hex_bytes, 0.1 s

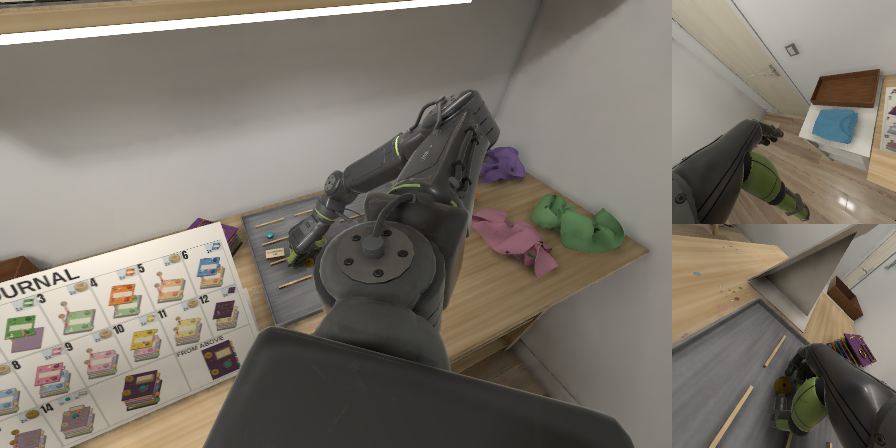R -70 612 473, 0 100 0, -87 0 -50, 16, tips 17 25 106, 17 69 108, 6 43 74, -10 40 66, -21 39 60. L -518 96 -174, 0 100 0, 97 0 -26, 96, tips 15 12 123, 21 -106 124, 4 -106 125, -13 -107 122, -28 -104 102. Base. Head -75 45. Camera 620, 0 70 71, 100 0 0

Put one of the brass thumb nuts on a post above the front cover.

800800800800800800E6C8008218008007E0800800800800800800800800800800800800800800800800000800800800800800800800800800800800800800800800800800800800800
